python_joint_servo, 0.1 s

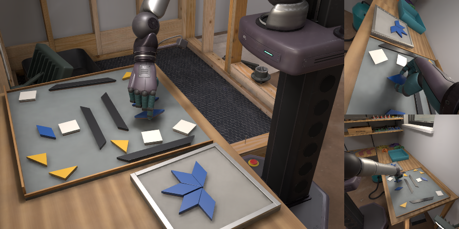R joints 60 71 58 110 -44 24 -52, 478 8 42, 0 0 -100, 44 90 0, 18, tips 15 23 124, 15 69 125, 6 43 67, -10 41 60, -22 40 55. Torso joints 692. Base. Camera 794 858 650, -34 -75 -57, -91 41 0
arm.servo_j([1.053, 1.235, 1.016, 1.917, -0.774, 0.414, -0.911])
arm.gripper.move(0.018)
arm.move_thumb(0.015, 0.023, 0.124)
arm.move_index(0.015, 0.069, 0.125)
arm.move_middle(0.006, 0.043, 0.067)
arm.move_ring(-0.010, 0.041, 0.060)
arm.move_little(-0.022, 0.040, 0.055)
torso.move(0.692)
base.move(0.000, 0.000, 0.000)

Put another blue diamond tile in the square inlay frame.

arm.servo_j([0.999, 1.185, 1.065, 1.953, -0.767, 0.433, -0.863])
arm.gripper.move(0.003)
arm.move_thumb(0.015, 0.029, 0.123)
arm.move_index(0.015, 0.065, 0.124)
arm.move_ring(-0.011, 0.042, 0.060)
arm.move_little(-0.021, 0.040, 0.055)
